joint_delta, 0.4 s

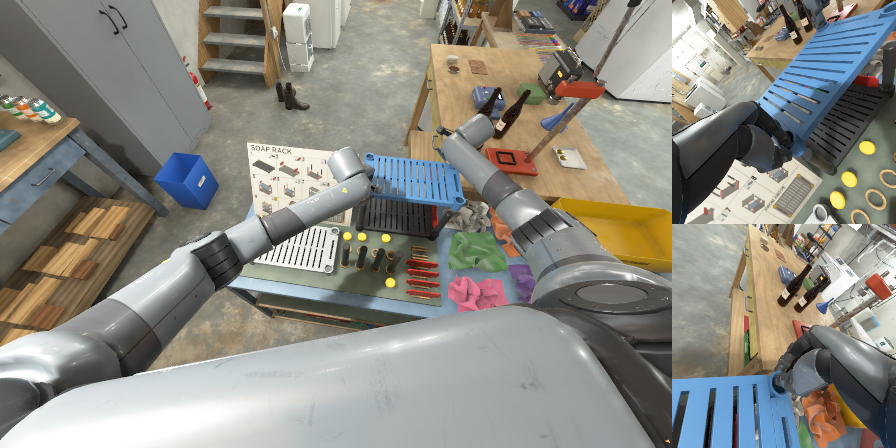R joints 30 47 -27 61 22 -62 68, 651 -540 263, -1 0 -100, 60 -80 -1, 0, tips 17 41 123, 24 54 124, 6 53 124, -14 43 56. L joints 49 4 -63 70 25 -56 37, 579 -177 265, -1 0 -100, -79 61 1, 0, tips 16 -42 123, 24 -53 124, 6 -45 64, -14 -43 56. Torso joints 917. Base. Head -10 59. Camera 118 -12 856, 51 -9 -86, -17 -99 0

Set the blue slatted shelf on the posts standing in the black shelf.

R502483489468485529511501t506532483i499484492m500485491r500500500 L489491490467491535497500t510468482i498532480m500500500r500500500 B500500500 E501500
